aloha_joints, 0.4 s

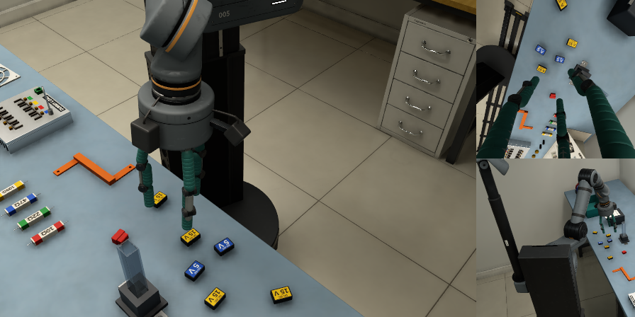R joints 42 -19 35 110 -18 37 66, 518 -272 144, 4 -10 -99, 100 -2 4, 72. Torso joints 863. Base. Camera 1013 -406 705, -66 32 -68, 44 90 0
[0.728, -0.332, 0.607, 1.914, -0.314, 0.639, 1.156, 0.57, 0.863, 0.000, 0.000, 0.000]

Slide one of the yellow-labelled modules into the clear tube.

[0.768, -0.401, 0.742, 2.025, -0.418, 0.355, 0.898, 0.31, 0.863, 0.000, 0.000, 0.000]
